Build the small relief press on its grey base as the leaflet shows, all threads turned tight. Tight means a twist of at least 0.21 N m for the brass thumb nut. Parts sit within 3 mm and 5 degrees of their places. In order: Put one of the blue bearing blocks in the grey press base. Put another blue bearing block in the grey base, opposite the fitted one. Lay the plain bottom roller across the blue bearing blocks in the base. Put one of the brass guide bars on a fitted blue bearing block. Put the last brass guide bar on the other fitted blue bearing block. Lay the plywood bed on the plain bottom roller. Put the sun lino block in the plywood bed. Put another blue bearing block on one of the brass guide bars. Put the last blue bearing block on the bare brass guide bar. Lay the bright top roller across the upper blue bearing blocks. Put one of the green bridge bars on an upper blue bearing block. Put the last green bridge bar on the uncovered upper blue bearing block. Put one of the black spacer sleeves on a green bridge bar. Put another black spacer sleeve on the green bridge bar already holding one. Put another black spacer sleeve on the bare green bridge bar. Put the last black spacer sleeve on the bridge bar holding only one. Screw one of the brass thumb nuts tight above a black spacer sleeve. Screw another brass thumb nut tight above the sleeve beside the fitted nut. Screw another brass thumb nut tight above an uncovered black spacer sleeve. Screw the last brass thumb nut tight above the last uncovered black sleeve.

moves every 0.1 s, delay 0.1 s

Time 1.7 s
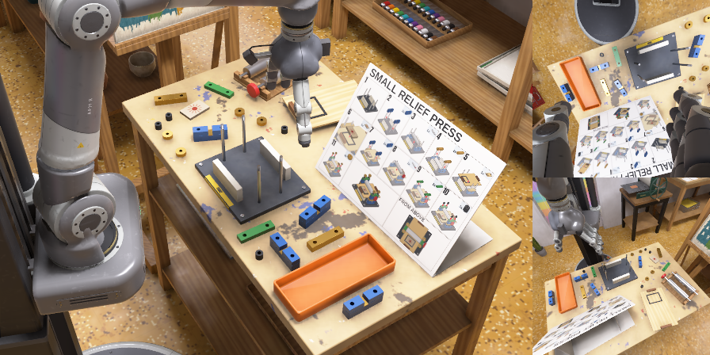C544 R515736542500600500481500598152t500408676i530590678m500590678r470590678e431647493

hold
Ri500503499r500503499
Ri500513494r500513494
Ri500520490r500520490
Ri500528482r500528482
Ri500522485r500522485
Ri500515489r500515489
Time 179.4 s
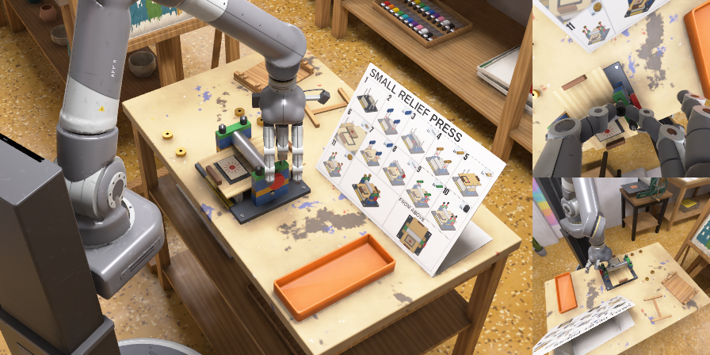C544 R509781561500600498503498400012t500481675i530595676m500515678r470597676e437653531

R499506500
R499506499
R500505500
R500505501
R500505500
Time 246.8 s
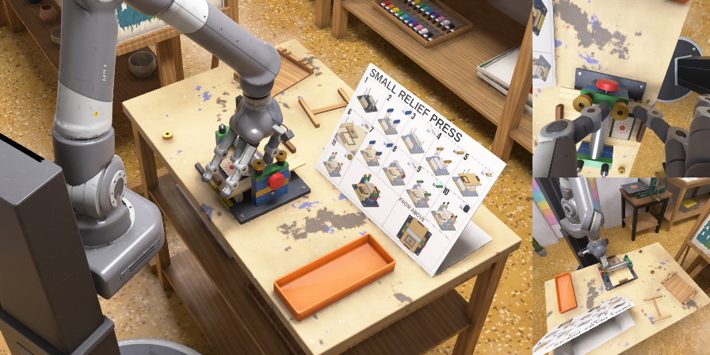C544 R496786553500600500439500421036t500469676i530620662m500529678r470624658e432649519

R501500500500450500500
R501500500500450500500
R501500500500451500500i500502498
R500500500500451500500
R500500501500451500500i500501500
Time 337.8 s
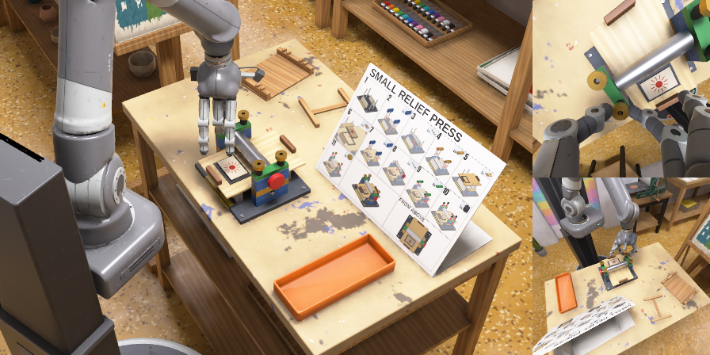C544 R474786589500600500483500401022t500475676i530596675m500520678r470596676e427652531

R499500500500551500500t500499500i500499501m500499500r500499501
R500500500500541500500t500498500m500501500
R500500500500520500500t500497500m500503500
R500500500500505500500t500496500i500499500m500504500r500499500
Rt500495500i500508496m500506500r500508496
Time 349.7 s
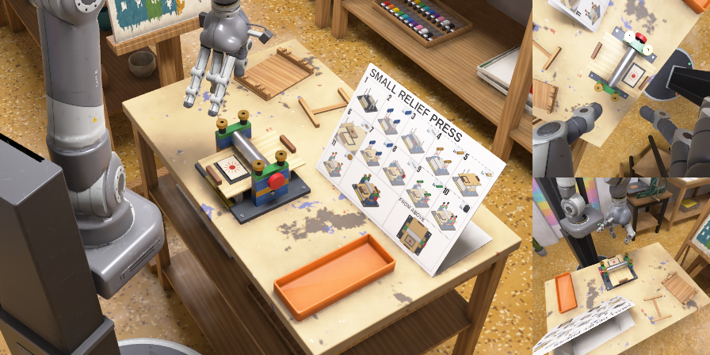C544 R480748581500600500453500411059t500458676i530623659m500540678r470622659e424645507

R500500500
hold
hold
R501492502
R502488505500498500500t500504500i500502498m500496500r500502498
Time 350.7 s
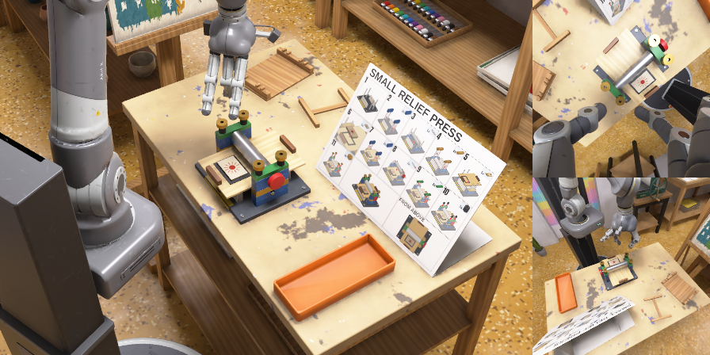C544 R483759589500600499486499401046t500464676i530621660m500533678r470621660e426648520

R506537515501472500500t500503500i500503497m500497500r500504497
R506535514501474500500t500505499i500503497m500493499r500503497
R505531513501478500500t500512497i500500499m500485496r500500499
R504524510501486499500t500500501i500505496m500502501r500502498
R503517507501494499500i500503497m500506502
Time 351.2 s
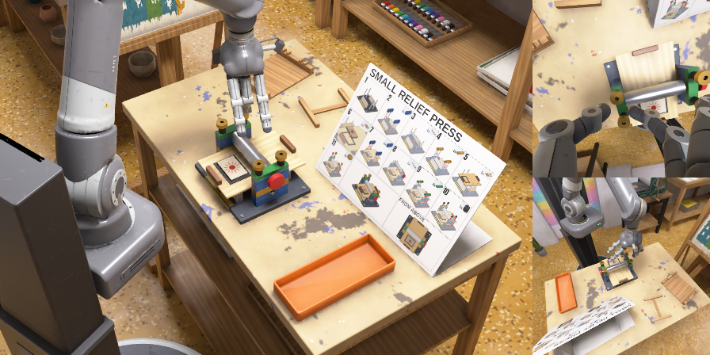C544 R486776596499600499528500404022t500474674i530619662m500519675r470622659e431653533

R501508503i500503497
R500502501i500505496
Ri500503497
Ri500503497
R500501500i500505496
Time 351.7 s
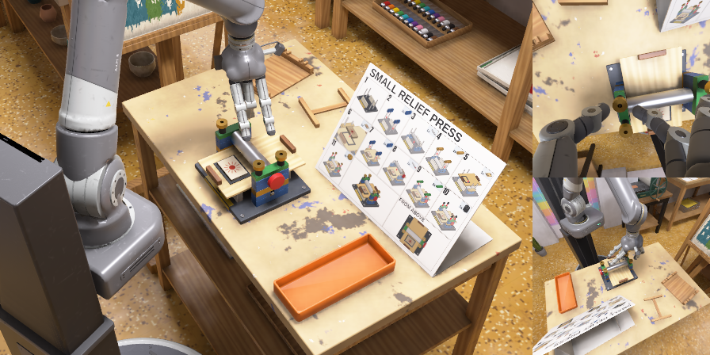C544 R487780597500600500531500405035t500470676i530619662m500528678r470625657e432655536

R500507500i500508493
R499513500
R500514500i500505496
R500511500t500505500i500501499m500496500
R500505500t500508500m500493500
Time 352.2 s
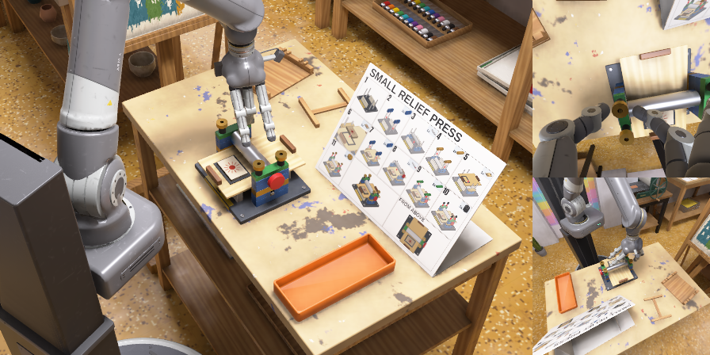C544 R487785597500600500531500405035t500470676i530625657m500528678r470625657e433656538

R500502500t500507498i500498502m500489497r500498502
R500500500500499500500t500503500i500499500m500497500r500501500
Rt500499500
R500500499500500500500t500511497i500498501m500486496r500498502
Rt500521492i500498502m500471487r500494505
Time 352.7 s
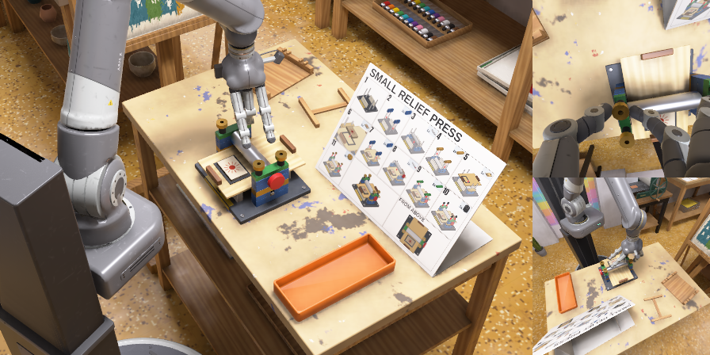C544 R487786597500600500531500405025t500474676i530620661m500522678r470625657e433657539

Rt500528488i500496503m500462480r500491508
Ri500494504r500491507
R500499499500502500500t500527488i500493505r500492506
R500499499500513500500i500492505r500492506
R500499499500524500500i500492505r500492505
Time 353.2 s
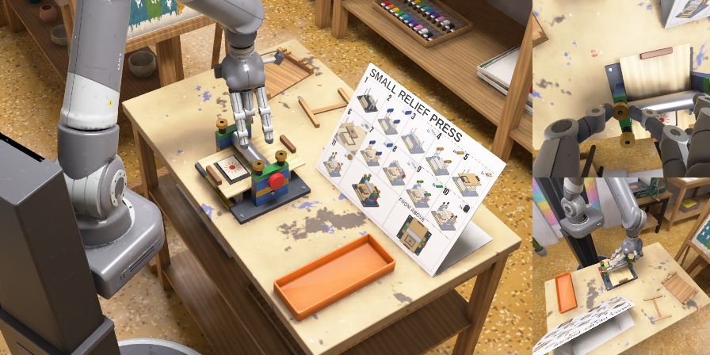C544 R486786597500600500522500403020t500476675i530611668m500519677r470612667e433657539

R500499500500528500500i500492505r500492505
R500499500500529500500i500492505m500464482r500495503
R499500499500530500500t500526489i500493504m500465482r500494503
R499500499500531500500
R500500499500531500500
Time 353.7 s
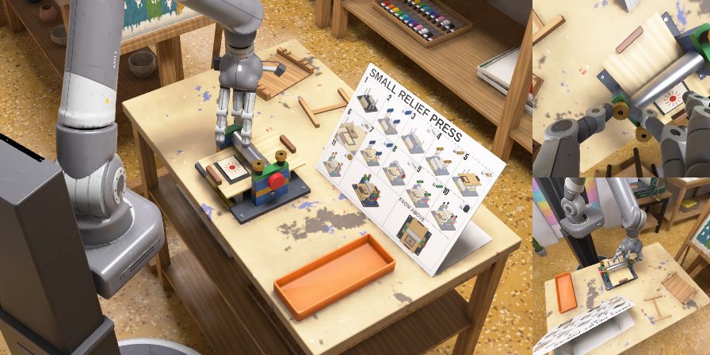C544 R486786597500600500473500404020t500476675i530601674m500519677r470603673e430657541

R500500499500529500500i500498501r500495502
R499500500500522500500
R496500502500515501500t500525489i500498501r500495502
R496500502500511500500m500466483
R496500503500510500500t500523490m500467484r500497501
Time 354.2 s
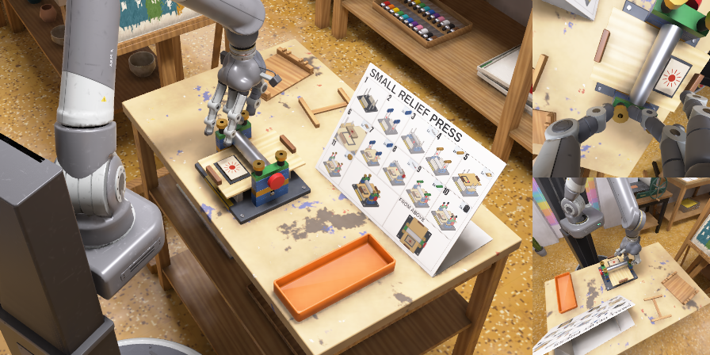C544 R487786596500600500436500423019t500477675i530598675m500519677r470597675e427658544

R496500503501510500500i500499500m500468484
R495500503501509500500m500468485
R496500503500506501500t500522491i500499500
R496500503500502501500i500498501
hold
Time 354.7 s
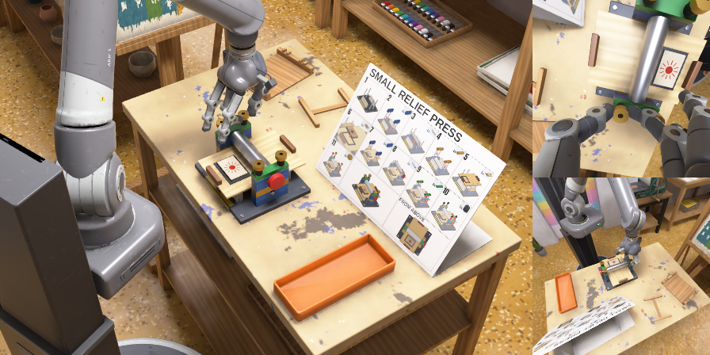C544 R487786596500600500426500433019t500477675i530596676m500519677r470594676e426659545

hold
R499500500500500500500
hold
R499500501
hold
R500500500500500500500
hold
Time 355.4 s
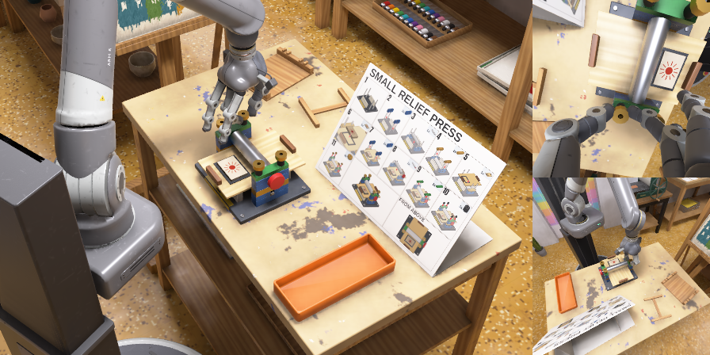C544 R487786596500600499426500432019t500477675i530595677m500519677r470594676e426659545

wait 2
Rt500516494m500477491
Rt500505499m500493498
Rt500499500m500501500
Rt500498500m500502500
Rt500497500m500503500
Rt500496500i500502499m500504500r500502499
Rt500494500i500515491m500506500r500514493
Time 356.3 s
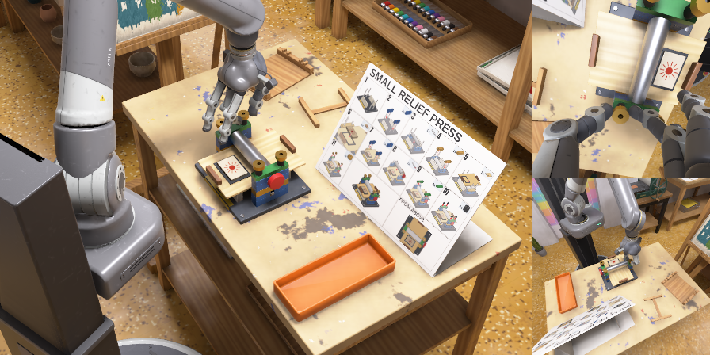C544 R487786596500600499426500432026t500474676i530595676m500523678r470594676e426659545

Ri500517491r500517491
Rt500497500i500517490r500521488
Ri500515489r500518488
Ri500512491r500513490
Ri500510492r500507494
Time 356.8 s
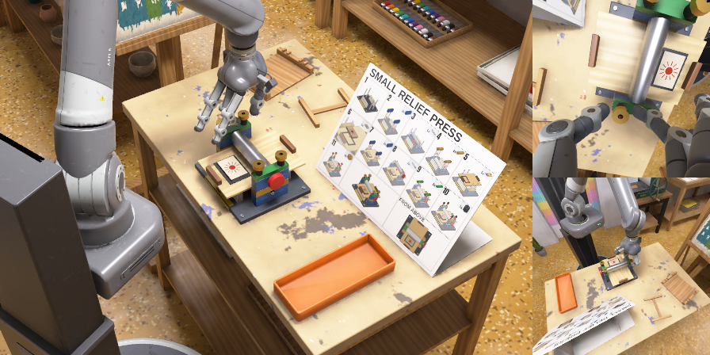C544 R487786596500600499426500433035t500469676i530618662m500528678r470621660e426659545

Ri500506495r500503497
Rr500505496
hold
R499497500
R497488502r500501499
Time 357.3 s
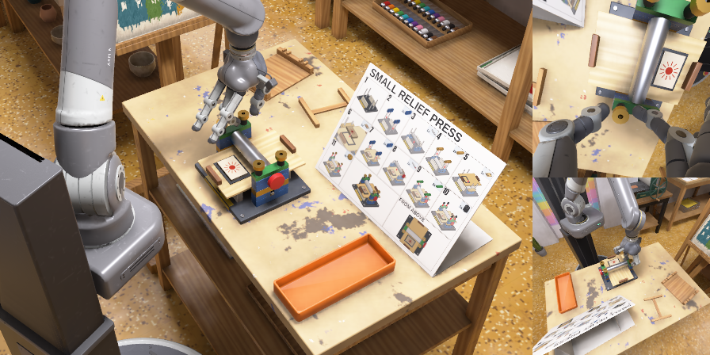C544 R487785596500600499426500433036t500469676i530624657m500528678r470625657e426659545

R496479502501501500500t500495500m500505500
R497472498t500488500m500512500
R499468492
R501465488m500508500
R501464486
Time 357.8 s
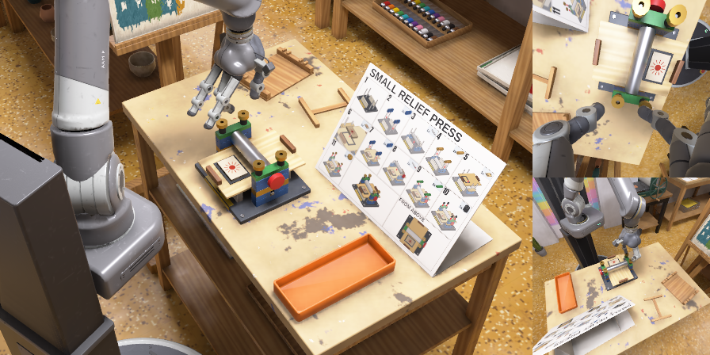C544 R486770594500600501426501433057t500459676i530624657m500539678r470625657e423653533

R501464485
R500466486
R501470488
R501475490
R500481492
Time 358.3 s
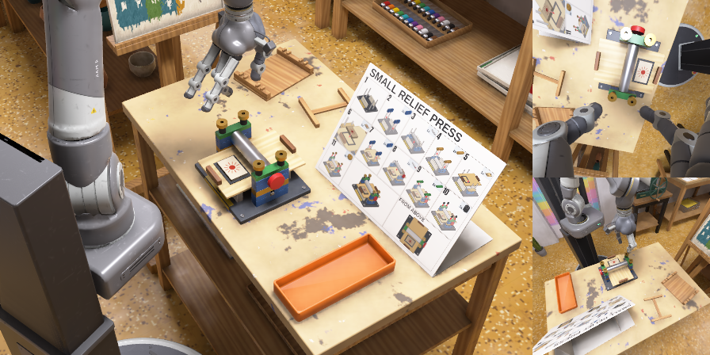C544 R487753587500600501426501433059t500458676i530624657m500540678r470625657e423648521

R500487495
R500494498
R501499500
hold
hold
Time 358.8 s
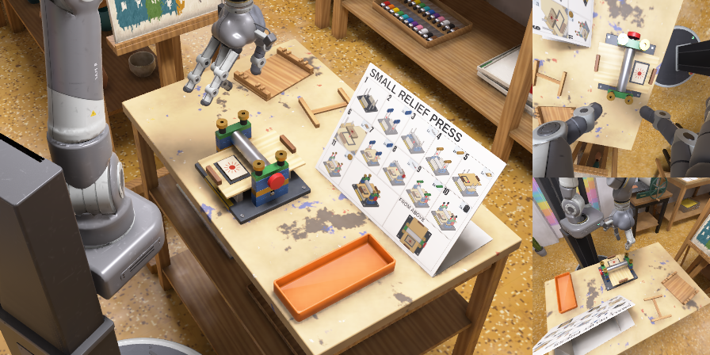C544 R487748585500600500426500433059t500458676i530624657m500540678r470625657e423647516

hold
hold
hold
hold
hold
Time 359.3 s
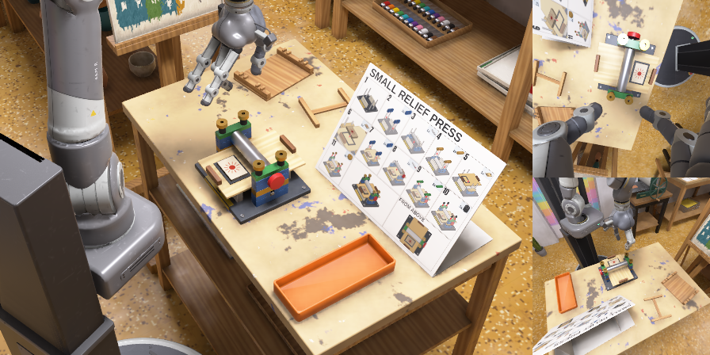C544 R487748585500600500426500433059t500458676i530624657m500540678r470625657e423647516

hold
hold
hold
hold
hold
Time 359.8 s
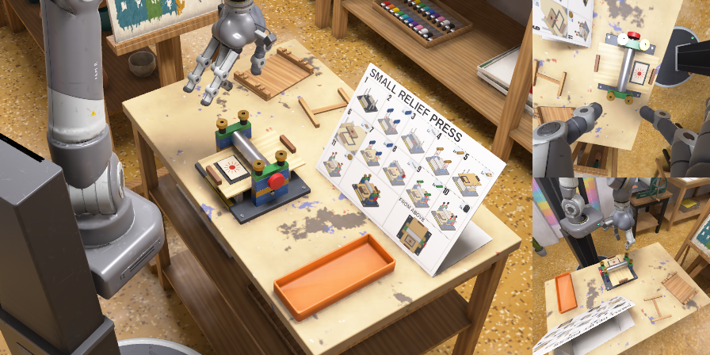C544 R487748585500600500426500433059t500458676i530624657m500540678r470625657e423647516

done
